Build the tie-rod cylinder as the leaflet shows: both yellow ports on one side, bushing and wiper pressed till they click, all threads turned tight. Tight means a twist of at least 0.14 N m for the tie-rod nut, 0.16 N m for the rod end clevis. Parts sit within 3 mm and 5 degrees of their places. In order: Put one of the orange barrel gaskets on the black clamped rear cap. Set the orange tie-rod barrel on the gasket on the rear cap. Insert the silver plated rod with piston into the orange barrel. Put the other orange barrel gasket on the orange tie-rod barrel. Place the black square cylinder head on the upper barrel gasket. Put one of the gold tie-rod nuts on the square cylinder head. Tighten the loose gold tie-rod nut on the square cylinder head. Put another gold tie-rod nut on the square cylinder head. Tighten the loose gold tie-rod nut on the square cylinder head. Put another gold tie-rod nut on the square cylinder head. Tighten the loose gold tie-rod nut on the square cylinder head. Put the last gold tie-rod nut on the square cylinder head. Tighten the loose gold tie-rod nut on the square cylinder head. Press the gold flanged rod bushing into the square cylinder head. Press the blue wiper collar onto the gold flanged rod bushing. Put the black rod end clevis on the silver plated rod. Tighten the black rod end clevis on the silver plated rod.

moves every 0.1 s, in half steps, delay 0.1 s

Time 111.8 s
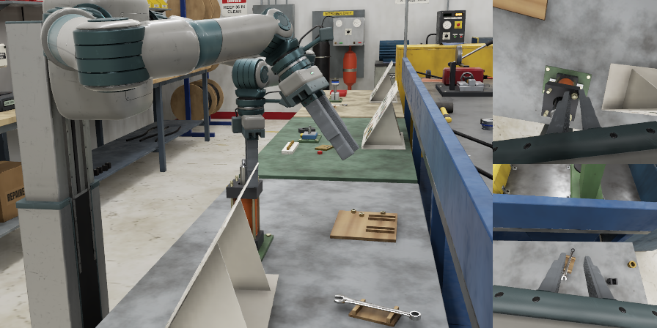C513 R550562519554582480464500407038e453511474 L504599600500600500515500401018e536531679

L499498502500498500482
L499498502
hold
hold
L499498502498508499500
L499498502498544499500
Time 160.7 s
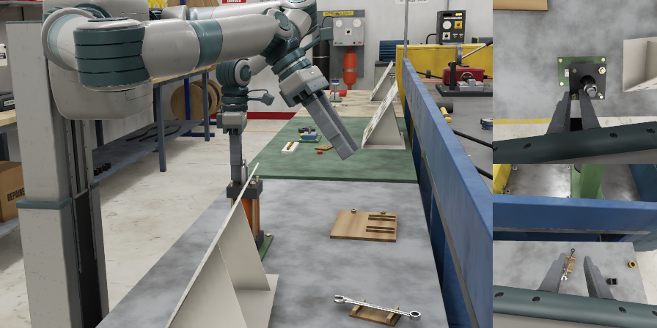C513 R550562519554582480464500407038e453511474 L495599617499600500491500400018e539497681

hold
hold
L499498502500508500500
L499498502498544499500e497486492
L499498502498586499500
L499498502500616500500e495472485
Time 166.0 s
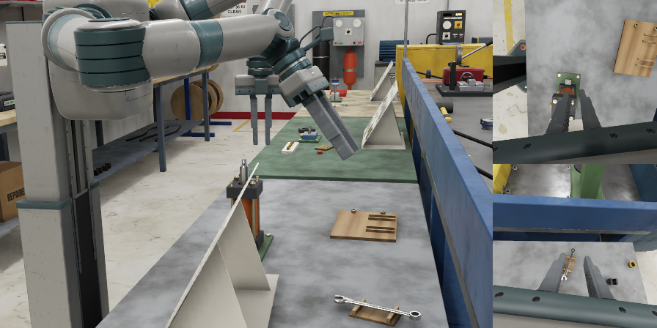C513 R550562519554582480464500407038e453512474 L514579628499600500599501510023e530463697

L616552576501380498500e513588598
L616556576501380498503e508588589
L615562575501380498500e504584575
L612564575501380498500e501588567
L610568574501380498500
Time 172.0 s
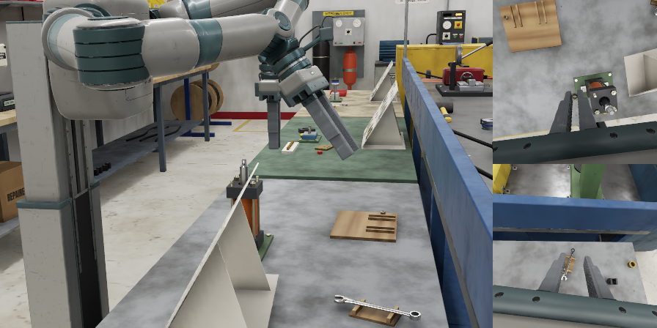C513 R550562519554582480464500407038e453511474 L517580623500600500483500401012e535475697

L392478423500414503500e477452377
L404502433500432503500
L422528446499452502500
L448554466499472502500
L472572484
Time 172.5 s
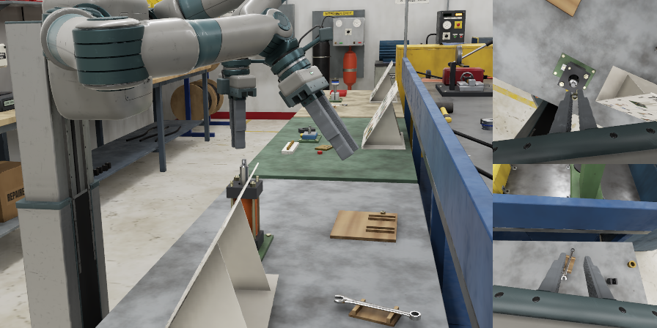C513 R550562519554582480464500407038e453511474 L495577606500600500541500409012e530466670

L490572497
L496562502
L497542503
hold
L499506502
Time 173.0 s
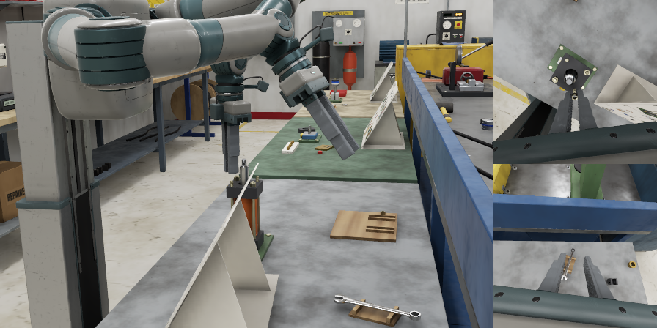C513 R550562519554582480464500407038e453511474 L492591603499600500546500411012e532477662

L499500502
hold
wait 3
L499498504
hold
hold
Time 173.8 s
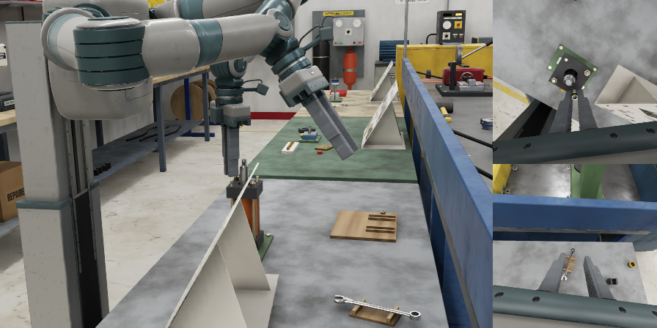C513 R550562519554582480464500407038e453511474 L492592603499600500546500411012e532478662

hold
L499504504500486500500e498500496
L499510504500476497500
L499514504500476497500
L497516503500484500500
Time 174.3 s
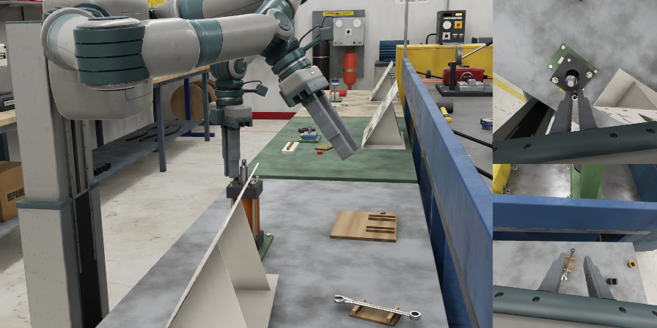C513 R550562519554582480464500407038e453511474 L492594604500600500554500416012e532478661

L497514503
L497514503500498500500
L497512503
L497512503
hold
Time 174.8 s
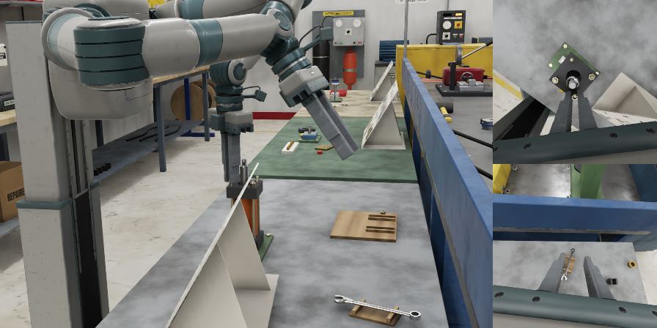C513 R550562519554582480464500407038e453511474 L492597604500600500558500419012e532481660

hold
hold
L497504503500546500500
L497504503500592500500e498494496
L497504503500626500500
L497504503500634500500e495490490
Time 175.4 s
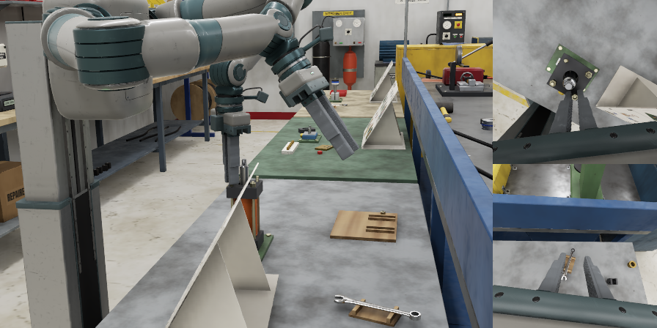C513 R550562519554582480464500407038e453511474 L492597604500600500537500407012e532481660

L497504503500636500500
L496504505500636500500e497490495
L498502506500636500500
L498502506500636500500e495494493
L498502506500636500500
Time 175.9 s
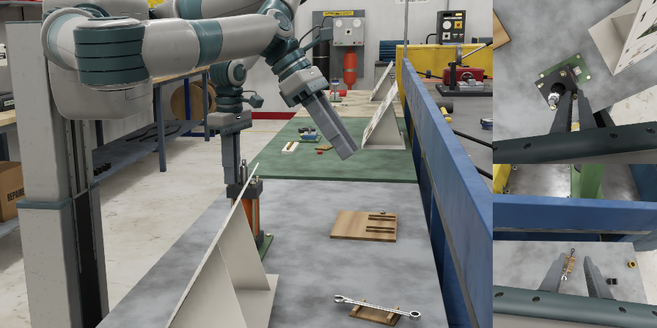C513 R550562519554582480464500407038e453511474 L492597603500600500439500421012e531478658

L498502506500636500500e497494495
L498502506500636500500
L498502506500636500500e494496489
L498502506501636498500
L498502506501636498500e495494490
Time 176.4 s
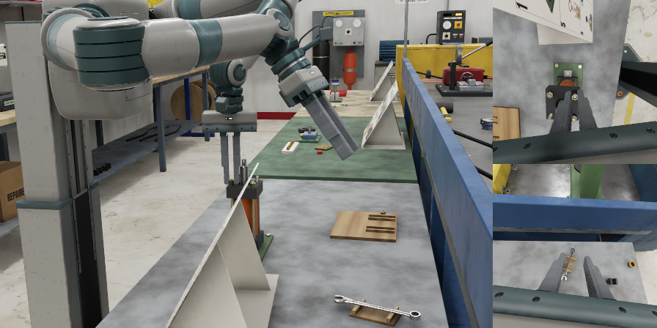C513 R550562519554582480464500407038e453511474 L492597603500600499401500513012e530476657

L498502506501636498500
L499502504501636498500e497492495
L500502506501636498500
L500502506501636498500e497492495
L500502506501636498500
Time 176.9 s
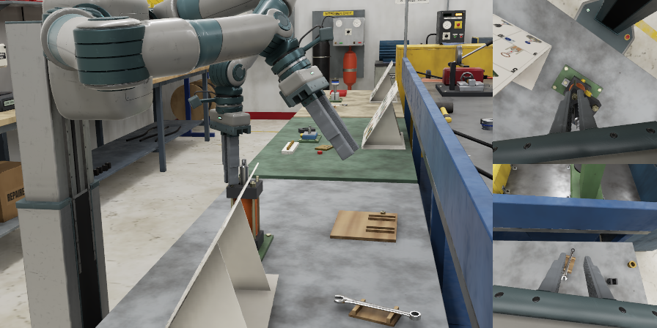C513 R550562519554582480464500407038e453511474 L492597603500600499462500592012e529474656

L499502504501636498500e497494492
L499502504501636498500
L499502504501636498500e495494490
L499502504501636498500
L499502504501636498500e497494495
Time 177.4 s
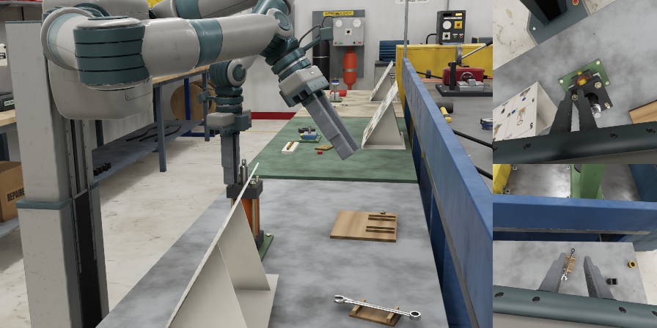C513 R550562519554582480464500407038e453511474 L492597604500600500561500579012e528472655

L499502504500636500500
L499502504500636500500e495496493
L499502504501636498500
L499502504501628498500
L497502503500590500500
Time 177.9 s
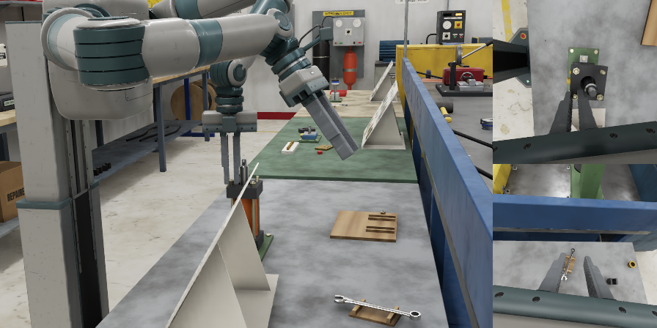C513 R550562519554582480464500407038e453511474 L492597604500600500599500487012e527471654

L497502503500546500500
Le498500496
hold
hold
L497502503500500500510
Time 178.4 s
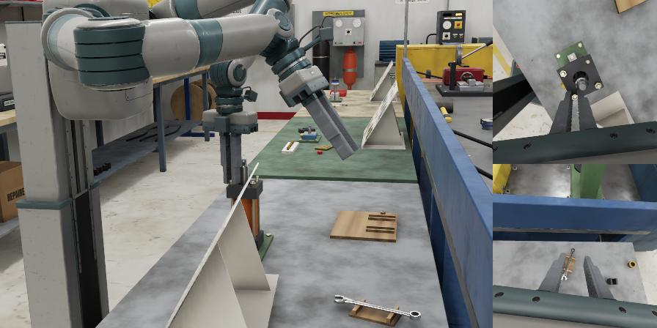C513 R550562519554582480464500407038e453511474 L492597604500600500586500450012e527470653

L497502503500500500506
hold
hold
L499498502500492500500
L497498503500456500500
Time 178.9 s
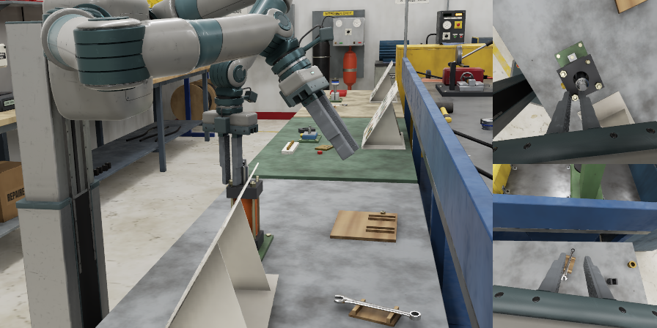C513 R550562519554582480464500407038e453511474 L492598604500600500587500450018e527471653

L497498503500414500500
L497498503498384499500e505506504
L499498502498372499500
L499498502500370500500e503504503
L497500503500370500500
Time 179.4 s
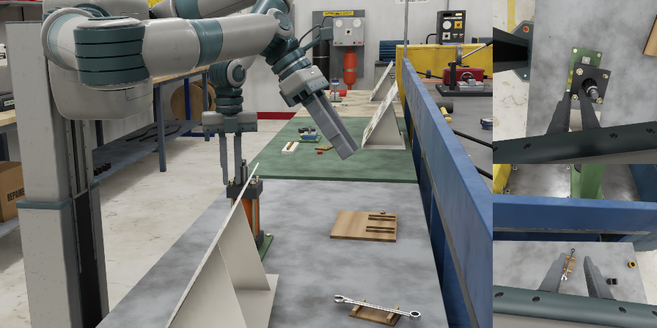C513 R550562519554582480464500407038e453511474 L492598604500600500598500520018e527472654

L499500504500372500500e505506504
L497500503500372500500
L499498502499370502500e505508507
L499498502499370502500
L499498502500370500500
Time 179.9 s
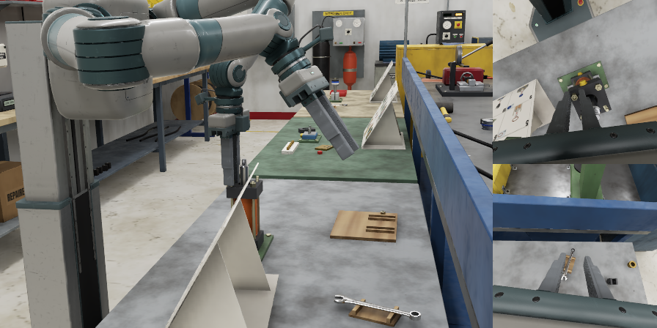C513 R550562519554582480464500407038e453511474 L492598604500600500535500594018e528473654

L497498503500370500500e505508504
L497500503500370500500
L497500503498370499500
L497500503498372499500e506508508
L499498502500372500500
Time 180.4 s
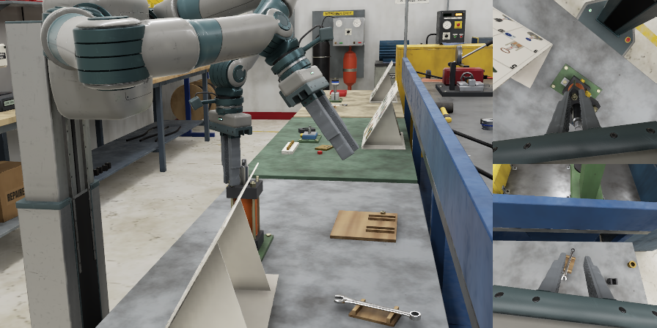C513 R550562519554582480464500407038e453511474 L492598604500600500440500580018e529475656

L499498502500370500500e505504507
L499498502500370500500
L499498504500370500500e505508507
L497498503500370500500
L497498503498370499500
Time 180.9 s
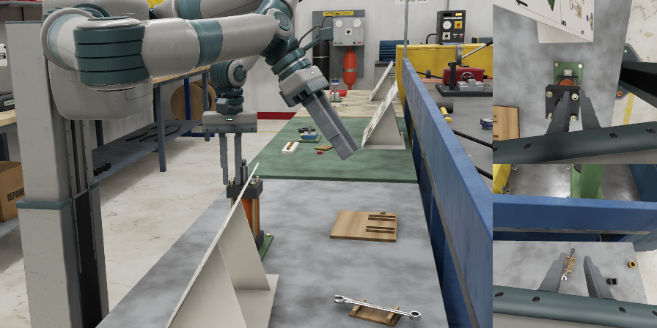C513 R550562519554582480464500407038e453511474 L492598604500600500400500492018e530476657

L497500503498370499500e505514504
L497500503500372500500
L499498502500372500500e503510503
L499498502500370500500
L499498502500378500500e505508507
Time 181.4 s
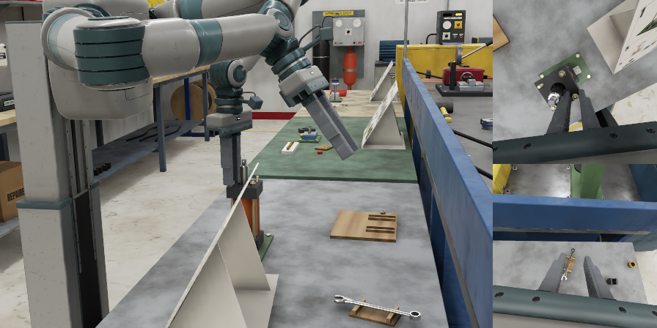C513 R550562519554582480464500407038e453511474 L492598604500600500453500411018e531479658

L497500503500414500500
hold
hold
L499498502498498499482
hold
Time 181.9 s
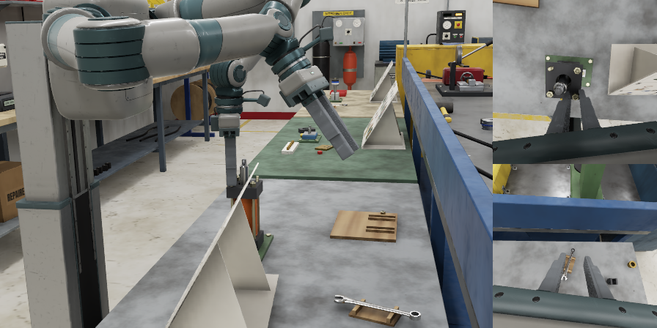C513 R550562519554582480464500407038e453511474 L492598604500600500500500400018e532480659

L499498504
hold
L499498504500508500500
L499498504500546500500
L499498504500588500500e495494493
L499498504500618500500
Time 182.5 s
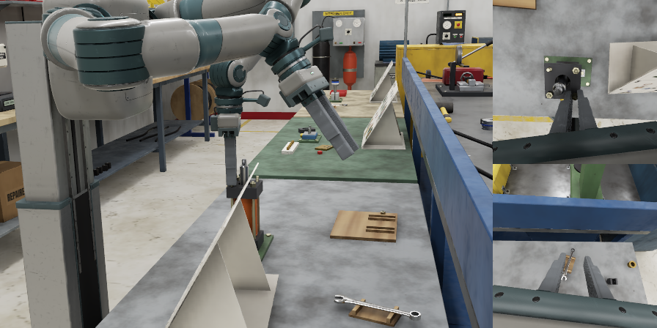C513 R550562519554582480464500407038e453511474 L492598604500600500491500400012e532480659

L499498504500628500500
L499498504500632500500e494490492
L499498504498632499500
L499498504498632499500
L499498504500632500500e495492493
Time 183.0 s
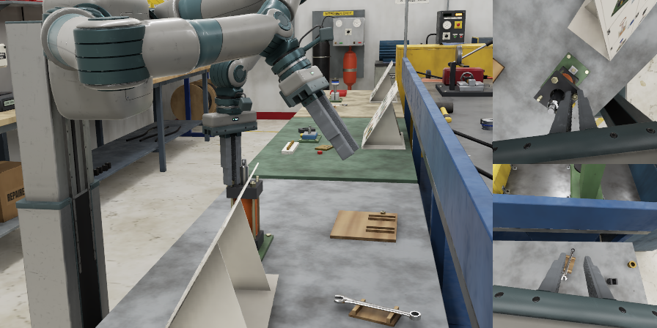C513 R550562519554582480464500407038e453511474 L492598604500600500414500450012e531477658

L499498504500632500500
L499498504501632498500e492488488
L499498504500630497500
L499498504500630500500e494492492
L499498504500630500500
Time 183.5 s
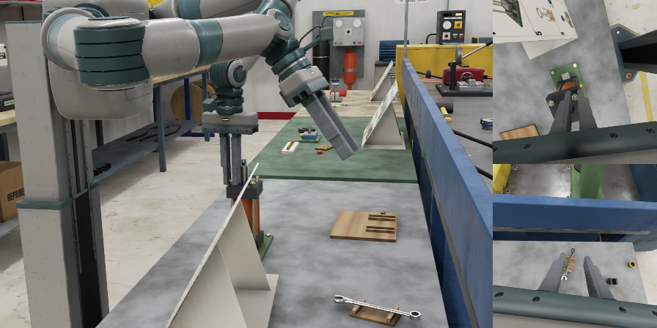C513 R550562519554582480464500407038e453511474 L492598604500600500412500547012e530475656

L499498504500632500500e495492493
L499498504500632500500
L499498504501632498500e495492493
L499498504500632497500
L499498504500630497500e494492492
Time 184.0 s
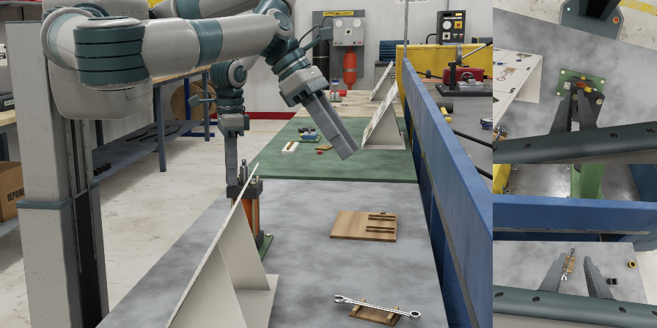C513 R550562519554582480464500407038e453511474 L492598604500600500494500600012e529474655

L499498504500630497500
L499498504501632498500e495490493
L499498504500632500500
L499498504500632500500e495494493
L499498504500630500500
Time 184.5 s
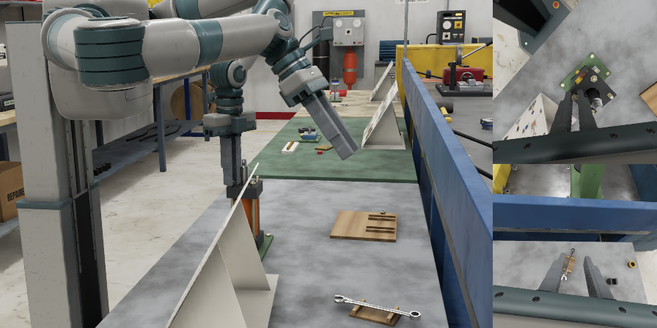C513 R550562519554582480464500407038e453511474 L492598604500600500582500558012e528472654

L499498504501630498500e495494493
L499498504500630500500e497496497
L499498504500624500500
L499498504498586499500
L499498504498544499500
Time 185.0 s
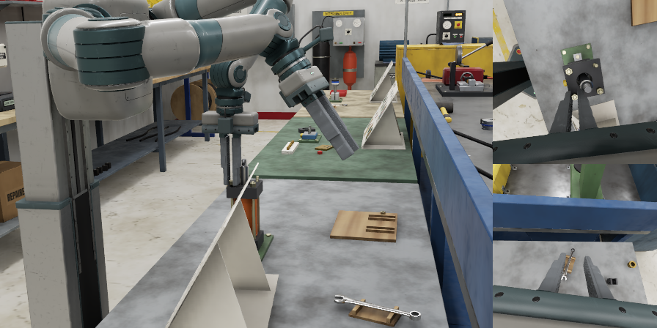C513 R550562519554582480464500407038e453511474 L492598604500600500593500462012e527471653

hold
hold
hold
L499498504501500498510
L499498504501500498506
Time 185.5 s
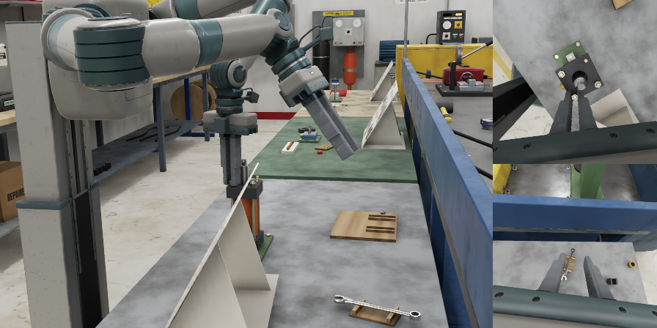C513 R550562519554582480464500407038e453511474 L492598604500600499583500445012e527471653

hold
hold
L497498500500492500500
L499498502500454500500e500500500
L497498503500412500500
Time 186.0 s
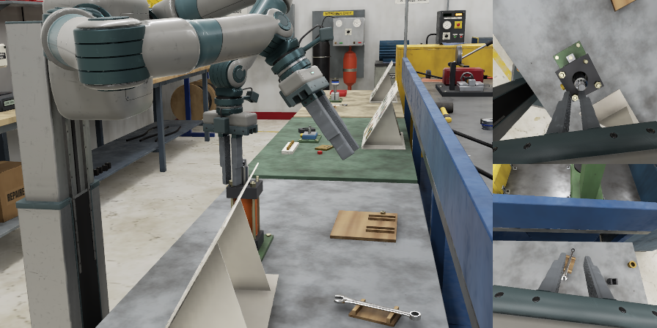C513 R550562519554582480464500407038e453511474 L492598604500600500584500446018e527471653

L497500503498382499500
L497500503498374499500e506508505
L497500503499372502500e505506504
L497498503499370502500
L497498503500370500500
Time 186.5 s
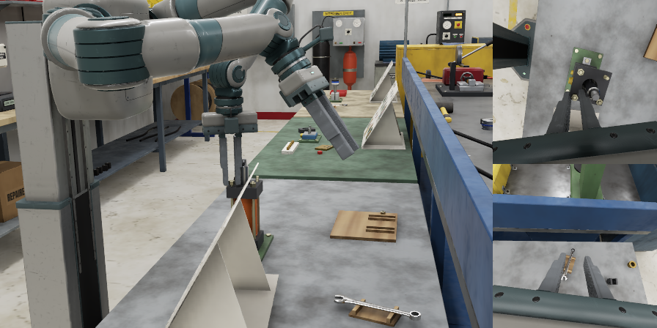C513 R550562519554582480464500407038e453511474 L492598604500600500597500524018e527472653

L499498502500370500500e506508508
L499498502500370500500
L499498502500370500500e505506507
L497498503500372500500
L497500503500372500500e506508505
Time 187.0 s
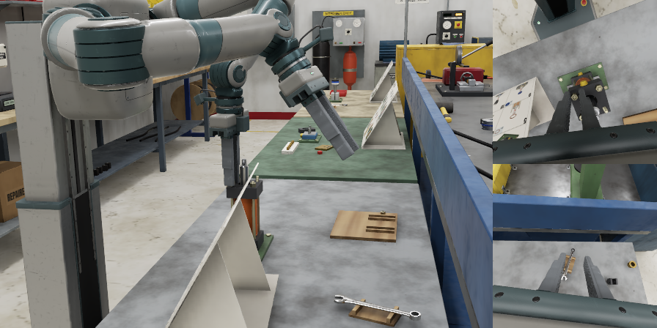C513 R550562519554582480464500407038e453511474 L492598604500600500531500595018e528473654

L497500503498370499500
L499500502498370499500e506512505
L497498503500370500500e505510507
L497498503499370502500
L499498502500370500500e506508508
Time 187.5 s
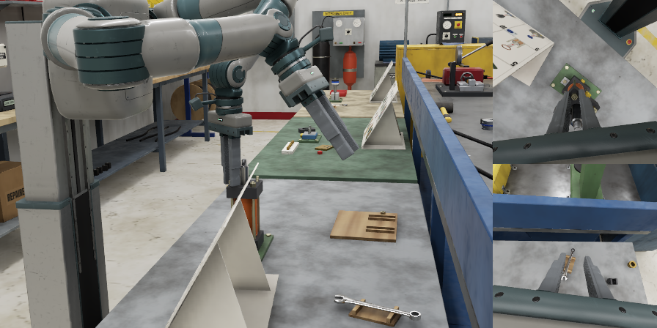C513 R550562519554582480464500407038e453511474 L492598604500600500436500577018e529475655

L499498502500370500500
L500498503500372500500e503510503
L499498504498372499500
L497500503498370499500
L497500503500370500500e505512504
